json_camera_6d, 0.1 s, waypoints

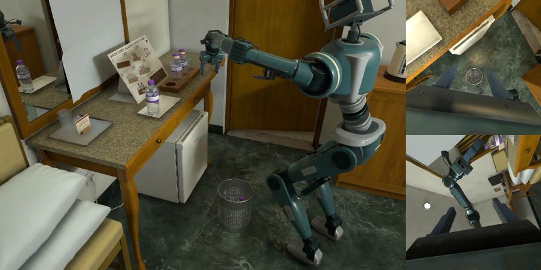R 278 -349 1709, -85 1 -52, -13 97 23, 85. L 34 -332 1747, -9 67 74, 95 -17 27, 70. Base. Camera 1580, 0 -85 -53
{"right": {"position": [0.278, -0.349, 1.709], "rotation": [-0.504, -0.261, 0.823, -0.126, 0.965, 0.229], "gripper": 0.085}, "left": {"position": [0.034, -0.332, 1.747], "rotation": [-0.308, -0.726, 0.615, 0.947, -0.169, 0.274], "gripper": 0.070}, "base": [0.000, 0.000, 0.000]}

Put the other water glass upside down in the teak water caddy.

{"right": {"position": [0.279, -0.349, 1.708], "rotation": [-0.505, -0.265, 0.821, -0.125, 0.964, 0.234], "gripper": 0.085}, "left": {"position": [0.033, -0.332, 1.746], "rotation": [-0.308, -0.726, 0.615, 0.947, -0.170, 0.274], "gripper": 0.071}, "base": [-0.007, 0.057, 0.005]}
